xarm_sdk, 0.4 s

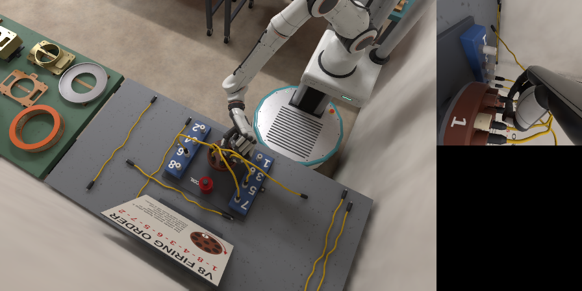R 701 -210 152, 92 -10 -38, 18 97 19, 0, tips 23 51 154, 26 80 156, 9 64 88, -15 61 79, -32 59 72. Base. Camera 1005 -84 1129, -32 -18 -93, -48 88 -1
arm.set_servo_cartesian([701.2, -209.9, 152.1, 154.2, 64.7, 145.9])
arm.set_gripper_position(1)
arm.move_thumb(23.1, 50.7, 154.4)
arm.move_index(25.9, 79.9, 156.0)
arm.move_middle(9.3, 64.3, 88.4)
arm.move_ring(-14.8, 61.5, 78.9)
arm.move_little(-31.7, 59.4, 71.8)
base.move(0.0, 0.0, 0.0)

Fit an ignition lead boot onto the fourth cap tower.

arm.set_servo_cartesian([701.1, -210.8, 139.7, 148.2, 63.4, 140.6])
arm.set_gripper_position(0)
arm.move_thumb(26.9, 66.2, 146.8)
arm.move_index(28.4, 65.3, 147.7)
arm.move_middle(9.3, 64.5, 88.5)
arm.move_ring(-14.3, 61.2, 79.2)
arm.move_little(-30.5, 59.1, 72.0)
base.move(0.1, 0.0, 0.0)
